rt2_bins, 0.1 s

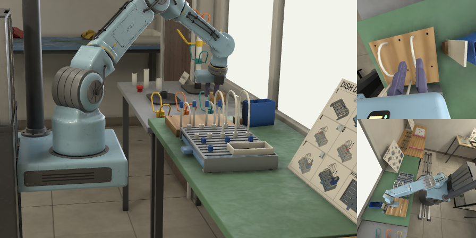R 568 402 98, -1 35 -93, 100 0 -1, 21. Base. Camera -33 -1624 538, 22 94 -25, 98 -22 2

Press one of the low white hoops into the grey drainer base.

0 128 128 128 128 128 128 181 128 128 128
